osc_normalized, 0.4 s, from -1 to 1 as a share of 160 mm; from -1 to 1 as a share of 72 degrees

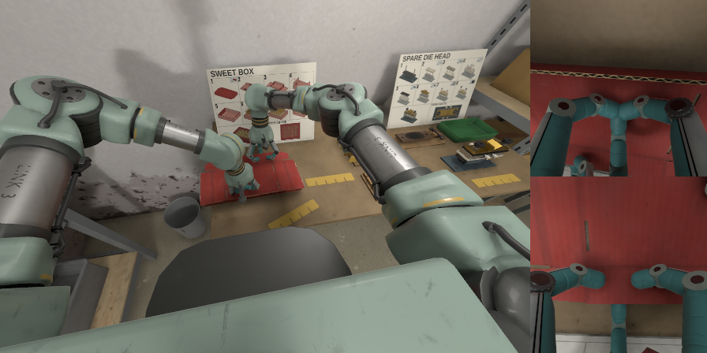R 586 -86 852, -18 -1 -98, 47 88 -9, 33, tips 0 -25 132, 21 12 133, -22 13 133. L 462 -4 841, 16 -15 -98, -51 84 -21, 0, tips 0 7 130, 6 -2 131, -4 -3 131. Base. Head -10 53. Camera 96 -12 1390, 59 -10 -80, -17 -99 0

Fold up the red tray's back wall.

[-0.096, 0.001, 0.103, -0.001, 0.098, -0.001, 0.55, 0.000, 0.000, 0.000, 0.000, 0.000, 0.000, 0.000, 0.000, 0.000, 0.000, 0.000, 0.000, 0.000, 0.000, 0.000, 0.99, 0.000, 0.050, 0.044, 0.058, -0.033, 0.083, -0.061, -0.041, 0.078, 0.000, 0.000, 0.000, 0.000, 0.000]
